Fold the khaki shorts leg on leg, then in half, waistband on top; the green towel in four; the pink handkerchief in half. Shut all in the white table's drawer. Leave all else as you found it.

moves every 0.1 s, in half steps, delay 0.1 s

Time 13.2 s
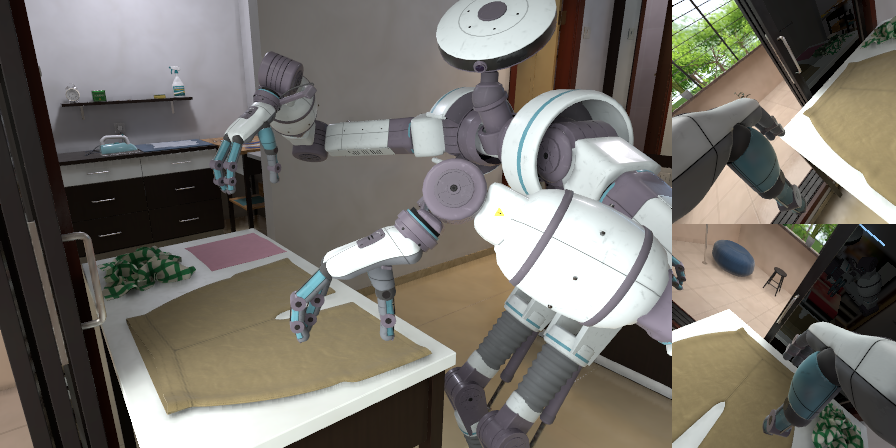C518 R452555508499600500429499429099t522498653i530617655m506617654e480551628 L499592406483599498598517511105t522505654i529382657m506378655e633585365

R500526549499474497500t500501500i500499500m500499500 L435526555500506510500t500499500i500493498m500501500e428548516
R499526548500476500500t500502500i500497500m500496500 L433524556500506510500t500491502i500498500m500504500
R500526549500476500500t499500500i500501500m500499500 L433520556499508509500t500499500i501492498m500501500
R500526549500476500500t500511500i500494500m500496500 L433516556500510507500t500498499i501497498m500504500
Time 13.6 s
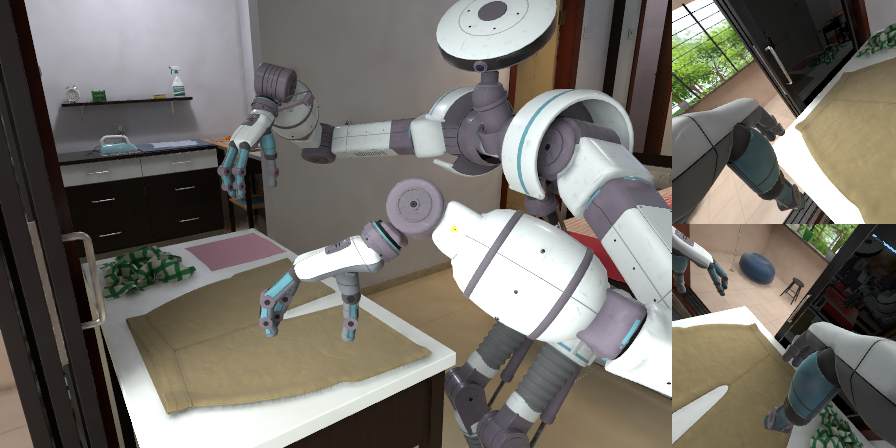C518 R452560518499600500443500418091t522502654i530614655m506614654e486555639 L486598417477597499597523507099t522500654i529380656m506382655e619593367

R500526549499474497500t500501500i500499500m500498500 L431512554499514502500i500501499m500503500
R502526547499474497500t500502499i500497499m500495500 L428510555498518499500t500499499i500507499m500505500
R502528547500476500500t500499500i500501500m500499500 L427508554498520496500t500496500i500509500m500504500
R503530548500476500500t500509500i500495500m500497500 L427508554499520494500t500491501i500503501
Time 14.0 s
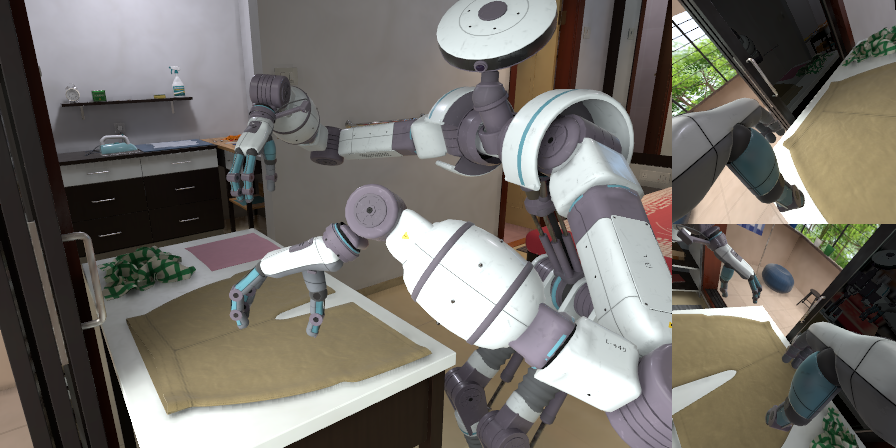C518 R452565527500600500459500409083t521507653i530610655m506610654e493558648 L471600428477597500597523496096t522500653i530382655m506386655e601602373

R505526549498476499500t500501500i500498500 L427506554499520494500t500479500i500509501m500507499
R505526549498474499500t500502500i500496500m500495500 L425504556499520494500t500498500i500501499m500502500
R505528549498474499500t500500499i500499500m500499500 L424504554499520494500t500500499i500504499m500504500
R505528549498476499500t500510500i500494500m500497500e536504537 L422504553499520494500t500504500i500504499m500504501
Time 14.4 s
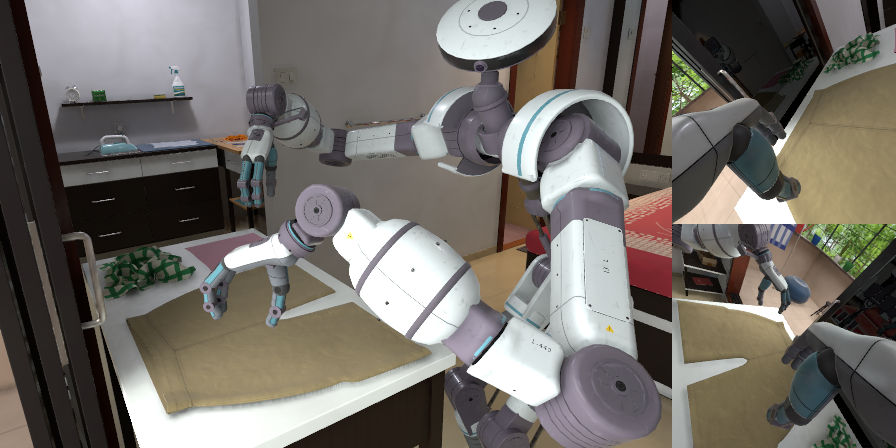C518 R453571537499600499475499403076t521510653i530607655m506607654e500561656 L456602439482598502597518482078t522488654i530389655m506391654e581605380

R506530551498476499500t500499500i500499500e537502538 L421506555499522494500t500499500i500504500m500505500
R508530549498476499500t500501500i500497500m500495500 L423504556499522494500t500496500i500504500m500505500
R508530549498474499500t500501500m500499500 L423504556499520494500i500504500m500504500
R508532549498474499500t501511500i500493500m500498500 L423504556499520494500t500497500i500504500m500504500
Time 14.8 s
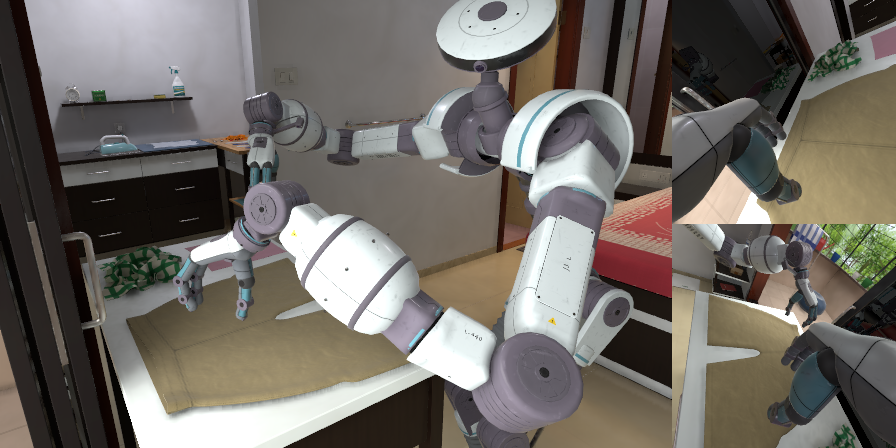C518 R454577547500600498492498400070t521513653i530604655m506604654e507562663 L440603450487599504594513467074t522488653i530393655m506396655e562605389

R508534549498476499500t500501500i500498500m500498500 L423504556499520494500t500496500i500504500m500504500
R509534547498476499500t500502500i500496500m500495500 L425504556498520496500i500505500m500504500
R507534546498476499500i500498500m500495500 L426504558498522496500t500496500
R507536543500474500500t500506500i500495500m500499500 L426504558497526498500t500496500i500505500m500503500
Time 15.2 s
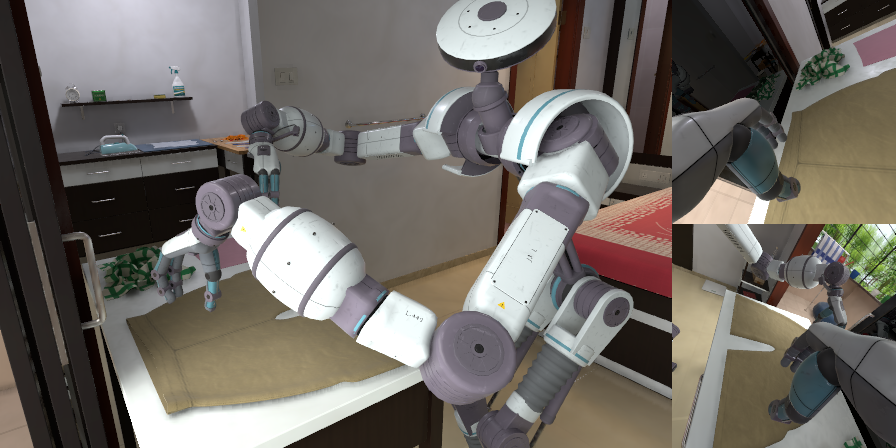C518 R456584557501600496510496401062t522518653i530600655m506600655e513564668 L425604461493600504588508454065t522485653i530398655m506401655e544602399

R505538542500474500500t499500500i500499500m500499500 L423502559497526498500t500498500i500502500m500501500
R506540541498476499500t500502500i500497500m500496500 L422502560497526498500t500489499i500507499m500505499
R503542538498476499500t500506499i500495499m500496499 L424502562497528498500t500499500i500502500m500502500
R502542536498476499500t501514498i500490499m500495499e510504507 L424502562497528498500t500497500i500503500
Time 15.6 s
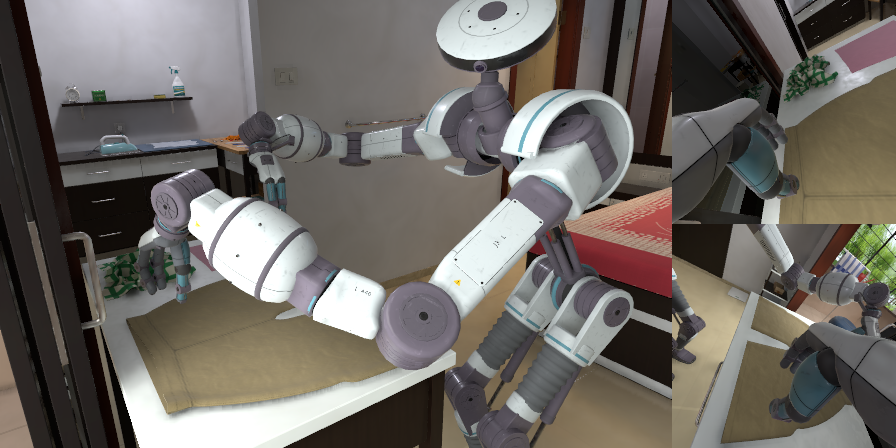C518 R457592565502600495527495404056t521520653i530596655m506597655e517565671 L409605473497600503578505438054t522478653i530404654m506404654e528595412

R502544533500476500500t500501500i500498500m500498500 L428504559497526498500t500490498i500508499m500505499
R500546529500478500500t500501500i500498500 L433506558497524498500t500499500i500503500m500502500
R500550524500482500500t499494501i500504501m500499501 L442506552496522499500t500496500i500503500m500503500
R500550522498486499500i500502500 L450510548497520501500t500505501i500497501m500499501
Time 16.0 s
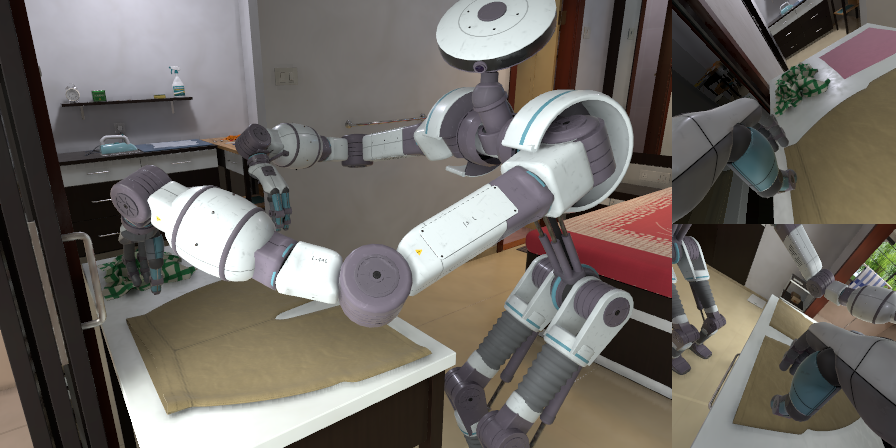C518 R457601572502600495543494410046t522526653i530591654m506594654e519567672 L395606485500600501566501424045t522473652i530409654m506408654e513585428

R500548517498488499500 L457518541497516501500
R498546513500490500500 L466528535497512501500t500503500
R498542511500492500500t500499500 L471532528497508501500
R499534509500492500500 L477534523500506500500
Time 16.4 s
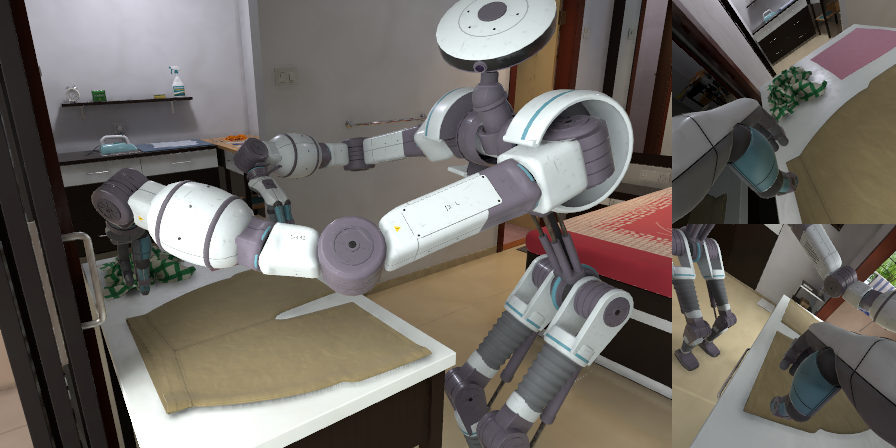C518 R456610575503600494550494413049t521523653i530593654m506593655e519570672 L387611492501600499557499418050t522477653i530407655m506407655e505577442

R500528507500494500500 L482526519500504500500
R499522504500496500500 L487522515
R501516503500498500500 L490514510499502502500
R500510500500498500500 L493510507
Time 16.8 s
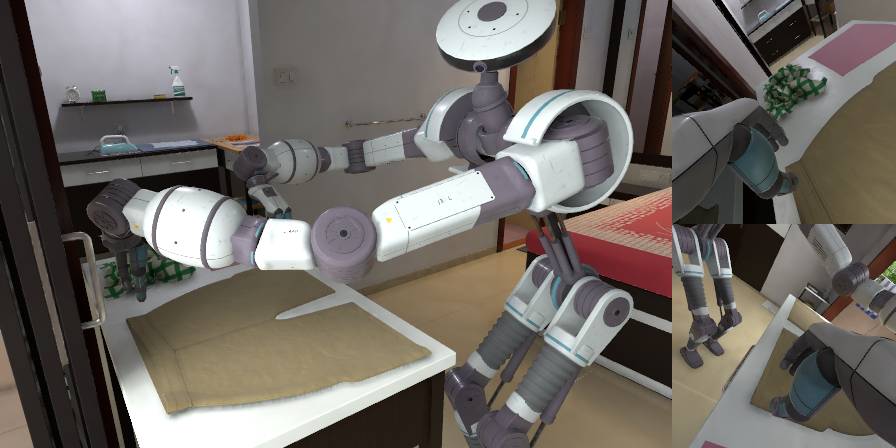C518 R456616577504600494553493416050t521523653i530593654m506593655e520572671 L383616496501600499555498416050t522477653i530407655m506407655e502575449

R500504500
hold
hold
hold
R500512500 L500512500
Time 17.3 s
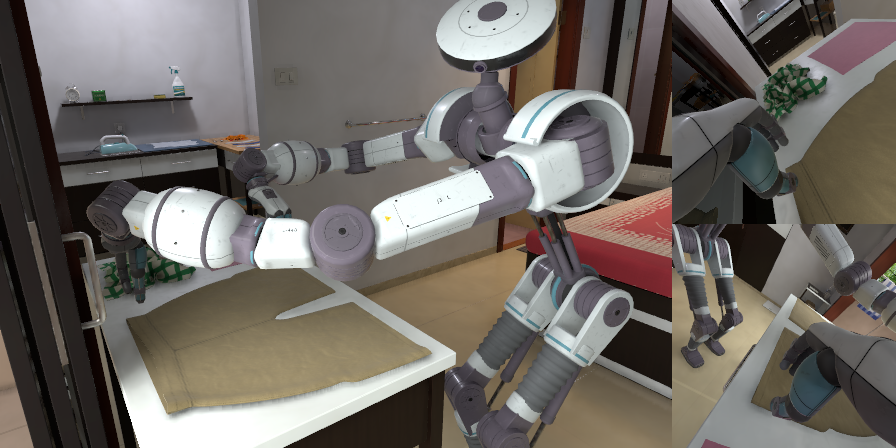C518 R456617577504600494554493416050t521523653i530593654m506593655e520572671 L383617497501600499554499416050t522477653i530407655m506407655e502574451

R499524502e502500501 L500524500
R499536502502500501500 L498536499
R499536502 L497538498
R500536500502500501500 L498536499
